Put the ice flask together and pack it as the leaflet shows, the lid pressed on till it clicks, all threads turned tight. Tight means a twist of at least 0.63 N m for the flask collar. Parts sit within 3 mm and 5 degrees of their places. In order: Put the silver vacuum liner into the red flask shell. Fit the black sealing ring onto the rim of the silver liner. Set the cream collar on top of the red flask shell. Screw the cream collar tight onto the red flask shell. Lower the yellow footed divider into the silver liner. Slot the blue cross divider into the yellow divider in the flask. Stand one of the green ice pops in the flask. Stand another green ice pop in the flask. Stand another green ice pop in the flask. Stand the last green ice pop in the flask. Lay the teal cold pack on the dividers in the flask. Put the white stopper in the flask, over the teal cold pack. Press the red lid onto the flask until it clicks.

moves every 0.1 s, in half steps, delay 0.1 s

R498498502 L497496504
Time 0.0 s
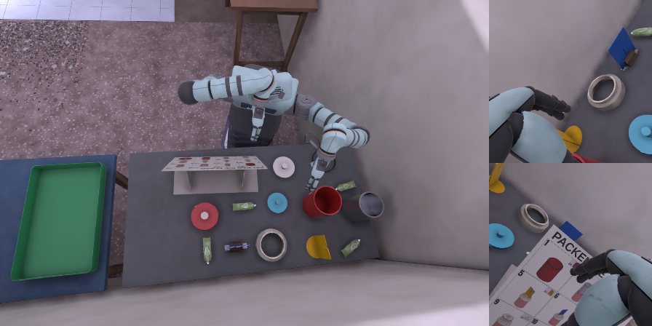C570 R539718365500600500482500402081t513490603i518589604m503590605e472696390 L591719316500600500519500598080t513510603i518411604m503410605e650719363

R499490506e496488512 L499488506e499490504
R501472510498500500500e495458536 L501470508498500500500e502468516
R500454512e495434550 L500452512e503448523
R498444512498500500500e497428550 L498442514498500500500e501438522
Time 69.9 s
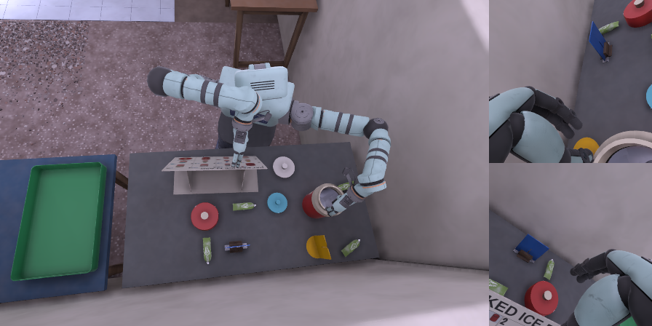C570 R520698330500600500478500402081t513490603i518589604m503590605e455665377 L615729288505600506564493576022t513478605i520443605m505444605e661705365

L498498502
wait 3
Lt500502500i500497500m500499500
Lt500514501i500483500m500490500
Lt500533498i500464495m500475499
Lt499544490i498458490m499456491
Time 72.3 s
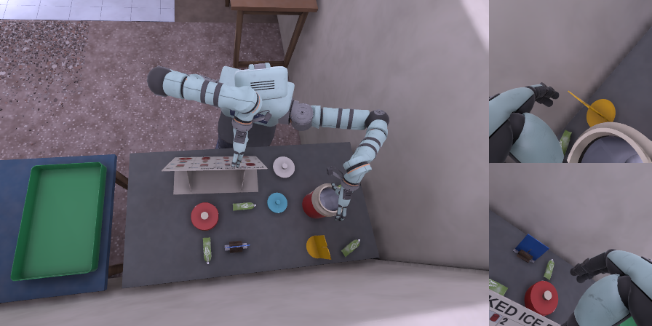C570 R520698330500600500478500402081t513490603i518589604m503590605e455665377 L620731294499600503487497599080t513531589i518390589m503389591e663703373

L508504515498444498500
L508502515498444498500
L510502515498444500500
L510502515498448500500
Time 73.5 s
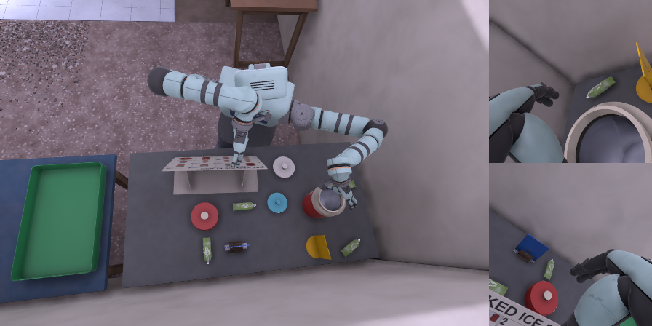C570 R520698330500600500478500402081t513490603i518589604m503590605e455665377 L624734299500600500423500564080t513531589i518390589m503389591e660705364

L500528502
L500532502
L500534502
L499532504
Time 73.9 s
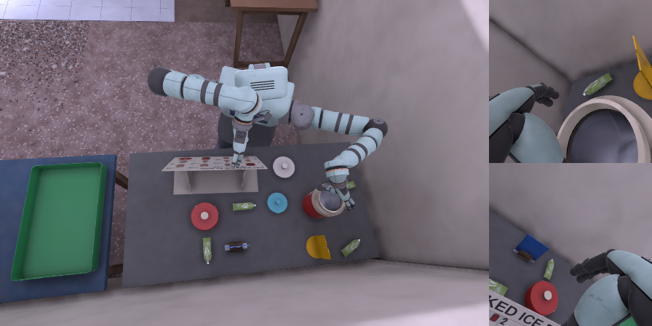C570 R520698330500600500478500402081t513490603i518589604m503590605e455665377 L624742298500600500423500564080t513531589i518390589m503389591e661705365

L499528504
L498524504
L498520502
L500510502
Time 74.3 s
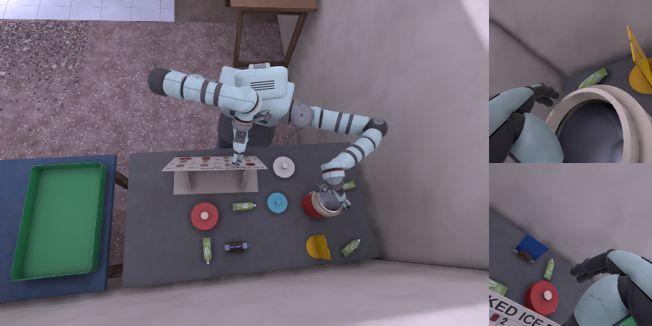C570 R520698330500600500478500402081t513490603i518589604m503590605e455665377 L624748298500600500423500564080t513531589i518390589m503389591e661705365

hold
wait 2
Lt500497503i500503503m500503503
L498498502498500500500t500495504i500505504m500505504
Lt500495504i500505504m500505504
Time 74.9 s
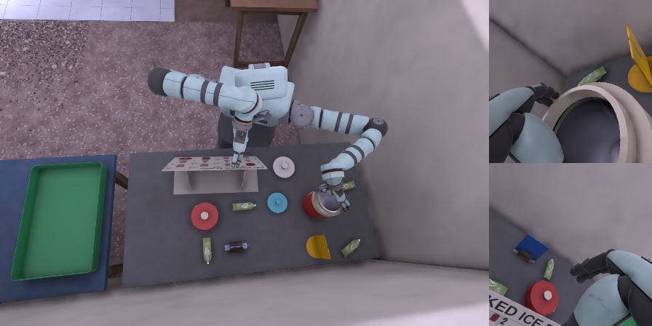C570 R520698330500600500478500402081t513490603i518589604m503590605e455665377 L624748299500600500423500564080t513531589i518391591m503390592e661705366

Lt500500499i500505504m500505504
Li500505504m500505504
L500500502i499500500m500505504
L500506502i500499499m500505504
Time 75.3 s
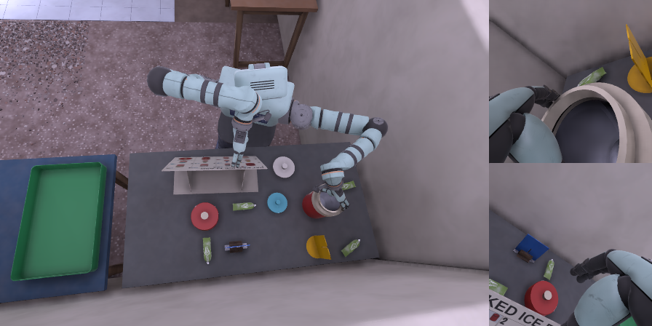C570 R520698330500600500478500402081t513490603i518589604m503590605e455665377 L624748298500600500423500564080t513531589i518395595m503397597e661705366

L499510504m500506504
L500514502
L500516500m500508504
hold
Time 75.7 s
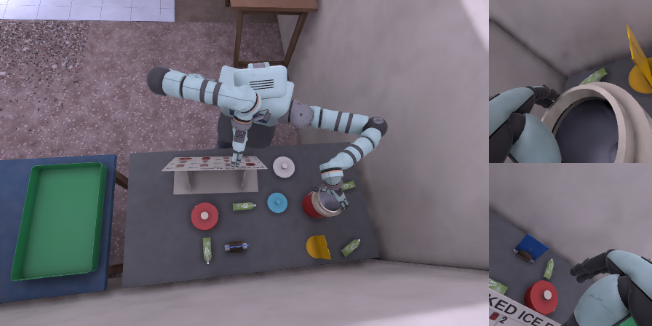C570 R519698330500600500478500402081t513490603i518589604m503590605e455665377 L624749299501600499423502564080t513531588i518394593m503396598e661705365

L500518500
L500520500
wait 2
Lt500499501m500505501
L502520500t500488509i499510505m500510503
Lt500473515i499521509m500516504
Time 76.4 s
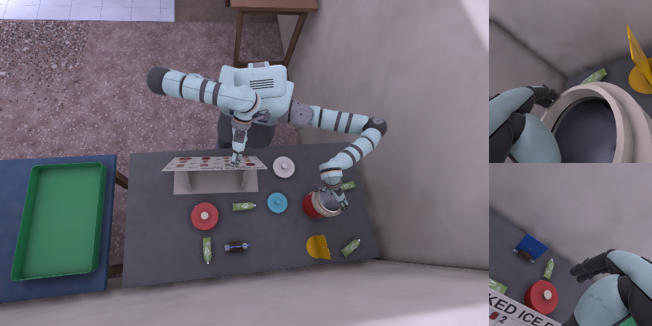C570 R519698330500600500478500402081t513490603i518589604m503590605e455665377 L624749299501600499423502564080t513531589i518394593m503395597e661706365

L502518500502506502500t501466516i499526509m500520505
L502520502502538502500t501470514i499521508m500517505
L502522502502574500500t501475513i499517507m500514505
L502522502502590500500t501480511i499513506m501512504
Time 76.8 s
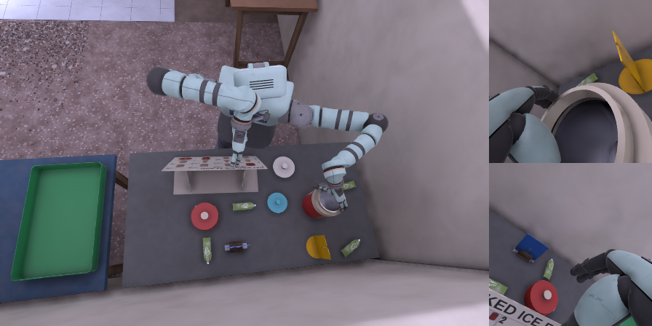C570 R519698330500600500478500402081t513490603i518589604m503590605e455665377 L624749299500600500444500583080t513528592i518397595m503397597e662702374

L502520502502592500500t500485509i499510505m501510504
L502520500500592502500t500490505i500508504m501509503
L502520500502592502500t500494503i500505503m501507503
L502520500502592500500t499498500i500503502m501505503
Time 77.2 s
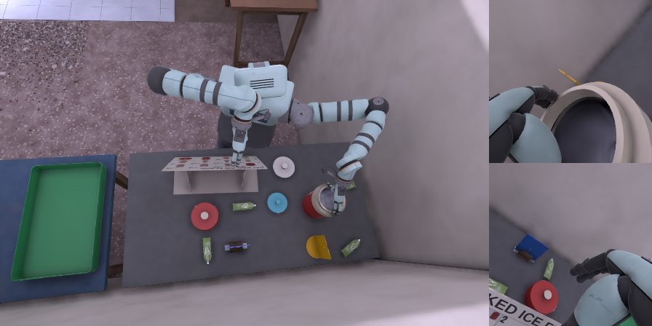C570 R519698331500600500478500402081t513490603i518589604m503590605e455665377 L624749299500600500511500599080t513528592i518395594m502396596e663700386

L502518498502590500500
L502518498502590500500
L500520498502592500500t500497502
L500520498504592501500
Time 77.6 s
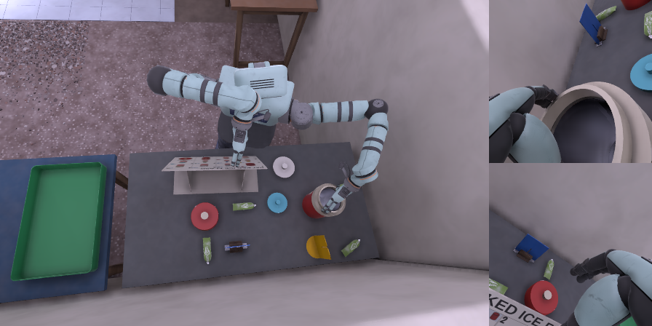C570 R520698330500600500478500402081t513490603i518589604m503590605e455665377 L625749299500600499572501569080t513530590i518394593m503397596e664704383

L500518498504586501500
L498518498502554498500
L496518499502520498500
hold
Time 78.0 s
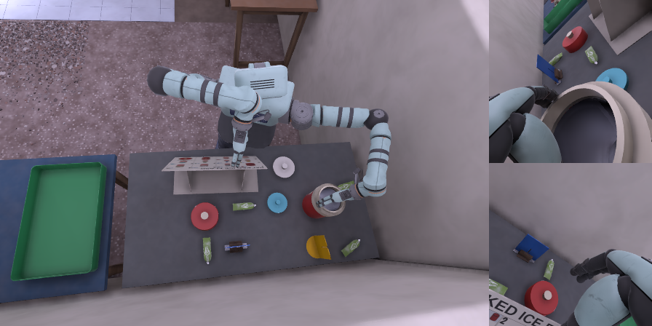C570 R520698330500600500478500402081t513490603i518589604m503590605e455665377 L625749299499600499594501535080t514530590i518395594m503397597e664705375

L498518500
L500498500500500500500t500497502i500502501m501504502
L498500500t500499501i500501501m500501501
L496504499502500498500t500501500i500499500m500499499
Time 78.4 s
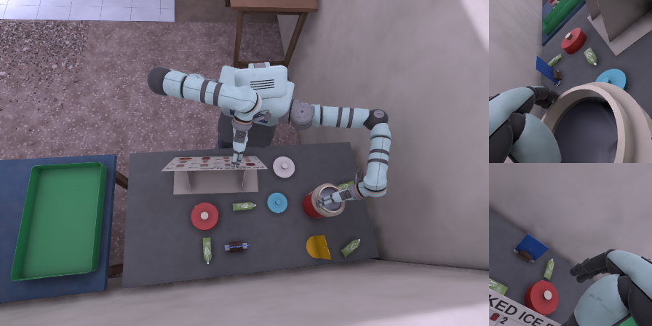C570 R520698330500600500478500402081t513490603i518589604m503590605e455665377 L625749298499600499594501535080t514530590i518395594m504398597e664705375

L496498501502498500500t499501498i499498498m499498498
L496490501502490500500t499502498i499498498m499497498
L496486499502472500500i500497497m499497497
L496486499502452500500i500497497m500496497
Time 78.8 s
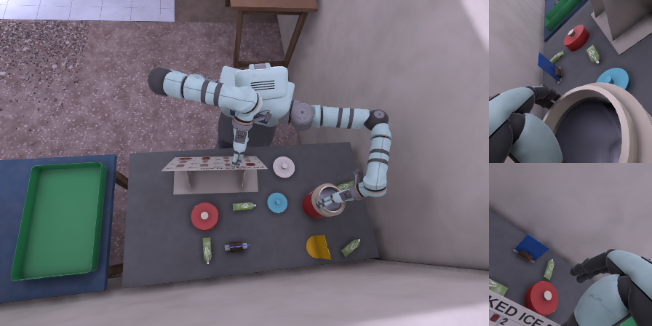C570 R520698330500600500478500402081t513490603i518589604m503590605e455665377 L624748298500600501590500544080t513532589i518392592m503395595e664705377

L498488502500430498500m500495496
L499490504500416498500t499500500m501496497
L499494504500410500500
L498498502500406502500e494482519
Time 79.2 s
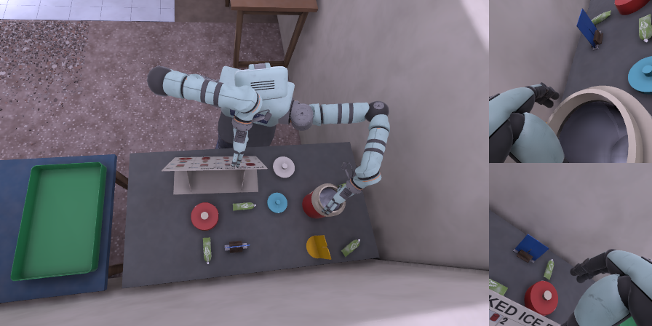C570 R520698330500600500478500402081t513490603i518589604m503590605e455665377 L625746298500600502548498588080t513532589i518390590m503390591e663701385

L498498502500404500500
L498498500498404500500
L498498500498404500500
L498496502498404500500
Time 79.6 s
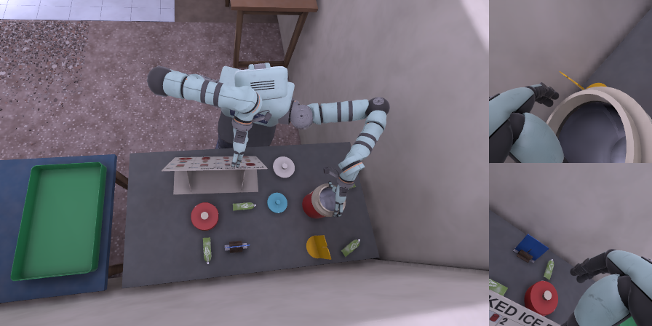C570 R520698330500600500478500402081t513490603i518589604m503590605e455665377 L624747298499600501477498597080t513532589i518390589m503390591e662698383

L500496502498410500500
L500500502500422500500
L498510502500446500500
L498518502500468500500
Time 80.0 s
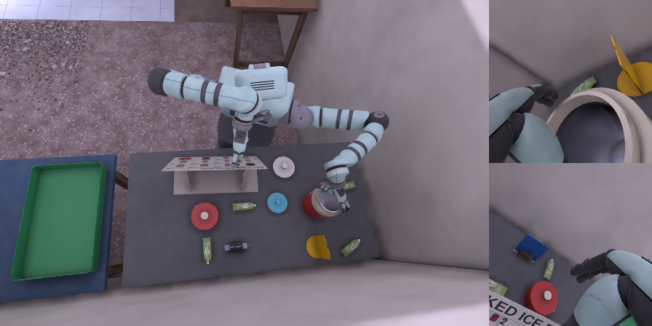C570 R520698330500600500478500402081t513490603i518589604m503590605e455665377 L624748298499600500428499570080t513532589i518390589m503390591e661703368

L499512504500484500500
Lt499500500
Lt500499500
hold
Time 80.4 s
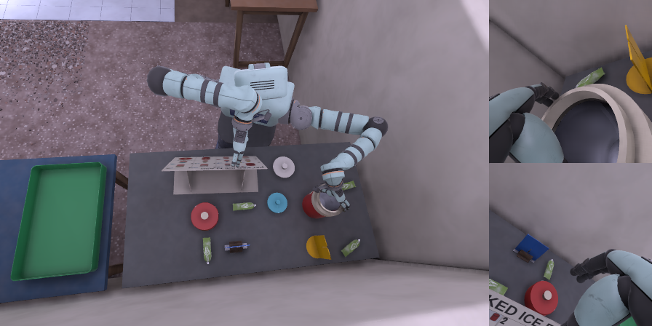C570 R520698330500600500478500402081t513490603i518589604m503590605e455665377 L624749298498600499423499564080t512532589i518390589m503390591e661705366

Lt501497503i500503503m500503503
Lt501495505i500505504m500505504
Lm500505504
Lt501500500i500504504m500506504
